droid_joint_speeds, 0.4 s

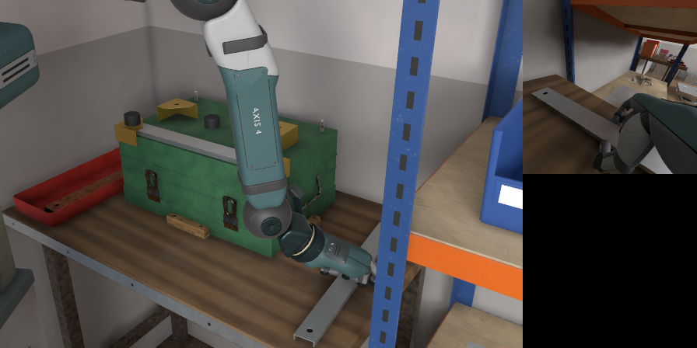R joints 74 93 81 -40 44, 251 -541 0, 48 -15 -87, -30 -95 0, 19, tips 16 23 107, 17 69 108, 6 45 63. Torso joints 794. Base. Camera -583 -465 634, 88 9 -46, 9 -100 -1

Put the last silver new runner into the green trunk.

[0.00, -0.25, 0.28, -0.03, 0.00, 0.95, -0.001, -0.014, 0.003, -0.003, 0.011, 0.007, 0.000, 0.000, 0.000, 0.000, 0.000, 0.000, 0.000]
